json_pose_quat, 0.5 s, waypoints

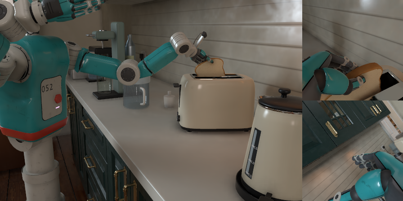R 331 -154 426, 44 88 17, 87 -46 18, 63, tips 10 -8 81, 14 69 82, 3 70 83, -8 70 80, -19 69 68. L 494 389 243, 77 31 -56, 36 -93 -2, 5, tips 11 -23 82, 14 -38 83, 3 -38 83, -8 -43 80, -18 -44 72. Camera 648 -649 371, -34 90 -26, 94 35 0
{"right": {"position": [0.331, -0.154, 0.426], "rotation": [0.344, -0.513, -0.388, -0.684], "gripper": 0.063, "thumb": [0.010, -0.008, 0.081], "index": [0.014, 0.069, 0.082], "middle": [0.003, 0.070, 0.083], "ring": [-0.008, 0.070, 0.080], "little": [-0.019, 0.069, 0.068]}, "left": {"position": [0.494, 0.389, 0.243], "rotation": [0.095, -0.870, -0.155, -0.459], "gripper": 0.005, "thumb": [0.011, -0.023, 0.082], "index": [0.014, -0.038, 0.083], "middle": [0.003, -0.038, 0.083], "ring": [-0.008, -0.043, 0.080], "little": [-0.018, -0.044, 0.072]}}

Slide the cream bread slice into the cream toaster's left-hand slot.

{"left": {"position": [0.493, 0.388, 0.243], "gripper": 0.004, "thumb": [0.011, -0.024, 0.083], "little": [-0.019, -0.044, 0.072]}}
